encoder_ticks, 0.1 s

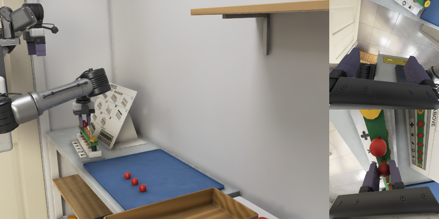R joints 100 -1 -105 82 103 -77 6, 494 108 120, 0 0 -100, 96 -27 0, 24. L joints 132 38 -78 112 138 -109 86, 309 140 468, 0 0 -100, 0 -100 0, 94. Torso joints 291. Base. Camera -292 -1592 596, 58 78 -22, 80 -60 -3
3191,2042,858,2985,3216,1170,2115,24,3552,2478,1163,3322,3615,813,3030,94,291,0,0,2048

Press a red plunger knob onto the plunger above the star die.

3182,2040,853,2986,3208,1177,2118,1,3552,2478,1163,3323,3616,813,3031,94,291,0,0,2048
